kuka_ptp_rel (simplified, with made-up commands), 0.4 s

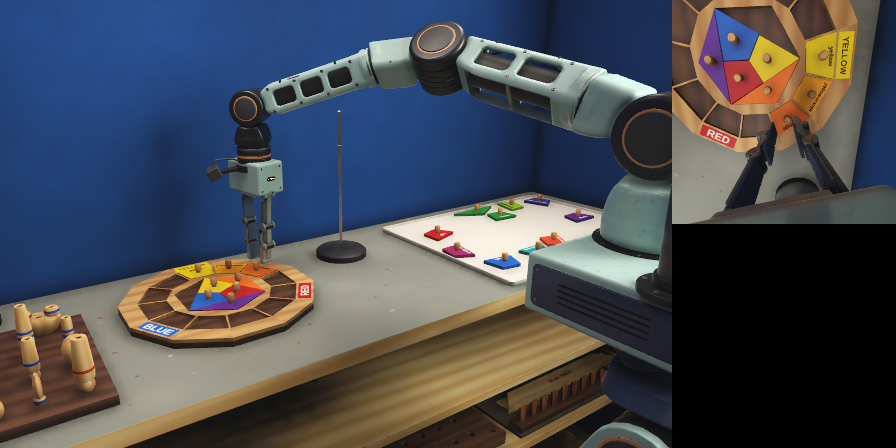R joints -9 72 49 51 -49 73 124, 627 309 63, 1 0 -100, 98 22 1, 29. Torso joints 359. Base. Camera -357 744 448, 81 -51 -30, -53 -85 -2

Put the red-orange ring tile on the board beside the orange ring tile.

PTP_REL {A1 15.37, A2 -11.94, A3 3.29, A4 27.65, A5 -0.53, A6 -8.07, A7 2.80}
